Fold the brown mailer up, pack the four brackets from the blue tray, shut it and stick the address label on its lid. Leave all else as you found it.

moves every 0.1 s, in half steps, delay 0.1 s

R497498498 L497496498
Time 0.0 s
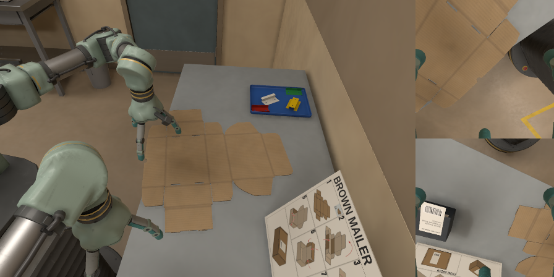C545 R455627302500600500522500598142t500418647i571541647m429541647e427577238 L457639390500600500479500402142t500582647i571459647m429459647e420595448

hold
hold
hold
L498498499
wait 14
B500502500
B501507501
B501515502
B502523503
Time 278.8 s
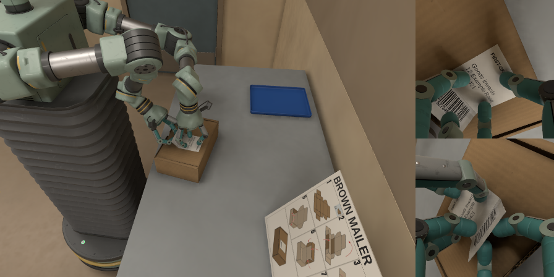C545 R472673423568571479432571520020t500482633i516509633m484509632e457576401 L484673419500600500595500470041t500529646i525486647m475485647e470611488

hold
R492496501 Li502501500
R482496504 Lt500502501m499500500
R467494508 Li502500500
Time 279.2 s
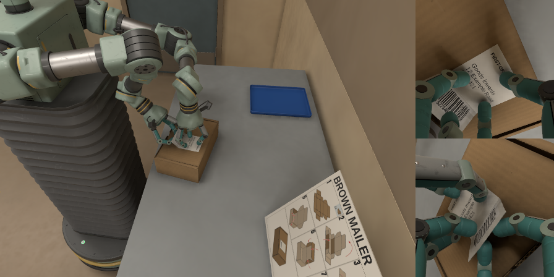C545 R471673423567571479432571520020t500482633i516509633m484509632e457576402 L484673419501600500595499470042t500528647i526486647m475485647e470611488

R453488510
R430474508504500505500
R414460499504500511500 L496504502m499500500
R421456476506500519500 L492492501
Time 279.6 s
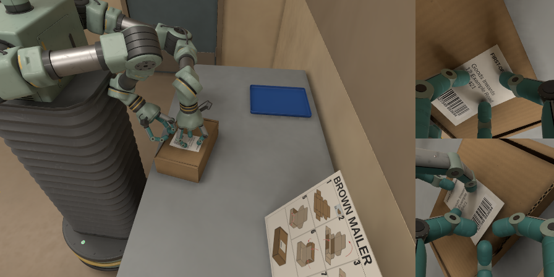C545 R461670424566572480431569521020t500482633i516509633m484509632e456575406 L484673419501600500595499470042t500528647i526486647m475485647e470611488

R437458454507500528500 L485480504t500503501i500499500
R455466430508500533500e516458373 L472476507t500502500
R464470411511500536500e511460337 L463478510t500500499i499500499m501500499
R470472399513500537500e497460312 L452486512500498500500t500498499
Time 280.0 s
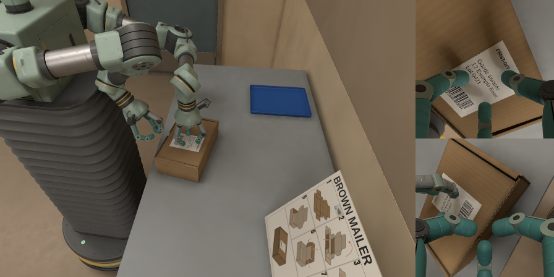C545 R452664415553583483421556524020t500482633i516509633m484509632e458568390 L481670420500600500595500470044t500531647i526486647m474485647e470610489

R480474389513500537500e479454289 L451494513i499500500
R492474375510500537500 L459504512
R504478366511500536500e424462253 L468514509
R514480359510500534500e396474250 L481520506
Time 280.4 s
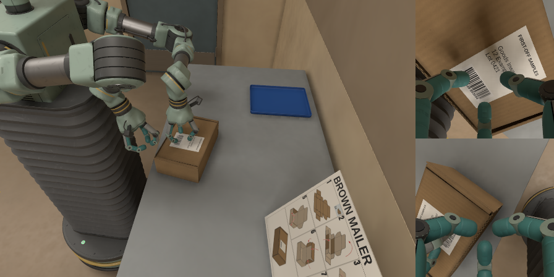C545 R450661396535593488411537527020t500482633i516509633m484509632e453561355 L474671422500600500596500471042t500529646i525486647m475485646e470611492

R523482358512500531500e373492268 L488520503
R519486387509500524500e390502329 L493516502
R511490431 L496508502
hold
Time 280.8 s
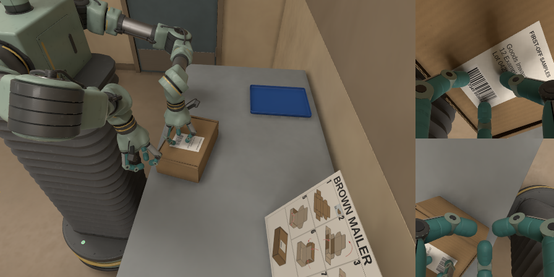C545 R452659377521598494407521528020t500482633i516509633m484509632e435560324 L473673422501600500596500471042t500529646i525486647m475485646e469613493

hold
hold
hold
Lt500501501
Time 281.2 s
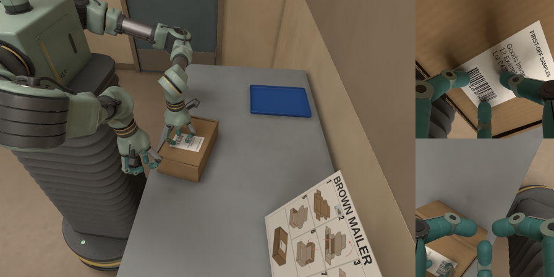C545 R453658376520598494406521528020t500482633i516509633m484509632e434560323 L473673422501600500596499471041t500529646i525485647m475485646e469613492

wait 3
R499498504
hold
Li501500500
R498498503
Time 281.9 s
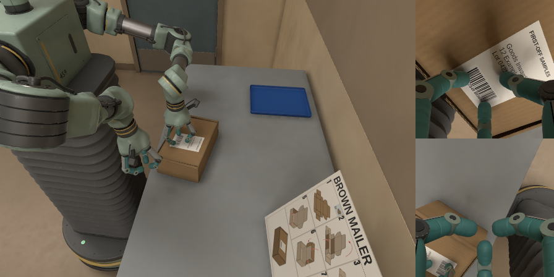C545 R453658376520598494406521528020t500482633i516509633m484509632e434560323 L473673422501600500596499471041t500528646i525485647m475485646e469613492

Lt500502501
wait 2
L498482503
L498458506i499500500
L505428516
L513410529t500499500
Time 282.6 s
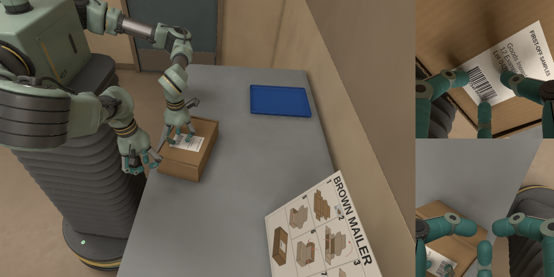C545 R453659376520598494406521528020t500482633i516509633m484509632e434560323 L473670422500600500596500471043t500530647i525485647m475485646e470610493

L525406551
L532408568
L537418584
L538428593e494454582
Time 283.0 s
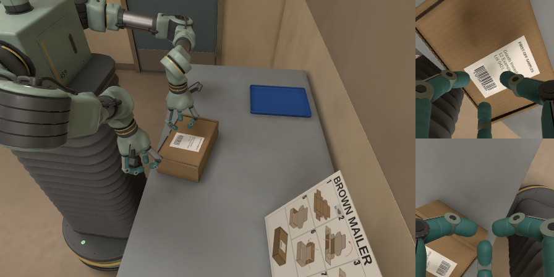C545 R453659376520598494406521528020t500482633i516509633m484509632e434560323 L477656430500600500596500471042t500529647i525486647m475485646e472599502

L540438604
L540444614
L544452626
L542460628
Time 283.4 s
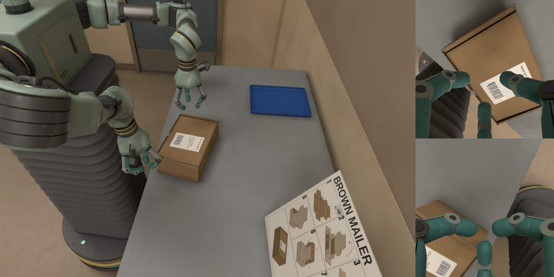C545 R453659376520598494406521528020t500482633i516509633m484509632e434560323 L484646447500600500596500471042t500529647i525486647m475485646e469592518

L530474597
L516486556
hold
R498500499
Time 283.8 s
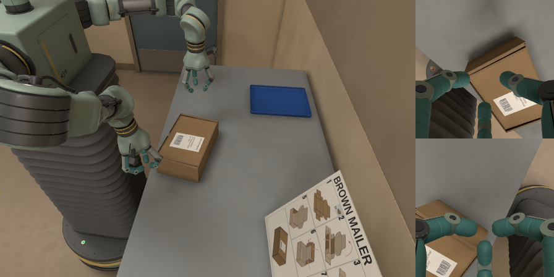C545 R453658377520598494406521528020t500482633i516509633m484509632e434560323 L489642462500600499596500471042t500529647i525486647m475485646e466589528

hold
hold
hold
hold
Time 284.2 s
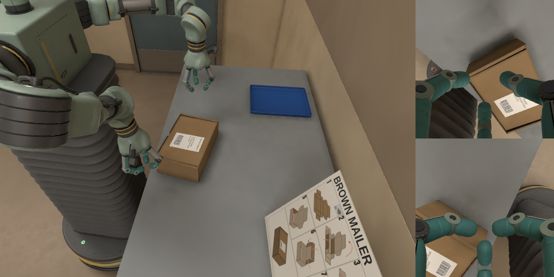C545 R453659376520598494406521528020t500482633i516509633m484509632e434560323 L490642462500600500596500471042t500529647i525486647m475485646e466589528

hold
hold
hold
hold
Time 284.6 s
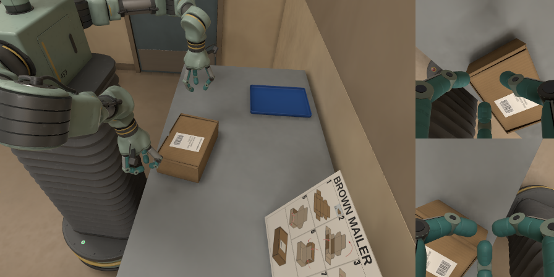C545 R453659376520598494406521528020t500482633i516509633m484509632e434560323 L490642462500600500596500471042t500529647i525486647m475485646e466589528

hold
hold
hold
hold
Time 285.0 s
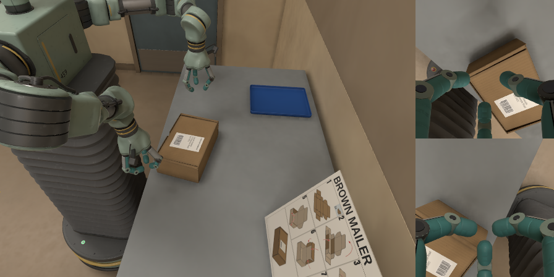C545 R453659376520598494406521528020t500482633i516509633m484509632e434560323 L490642462500600500596500471042t500529647i525486647m475485646e466589528

done
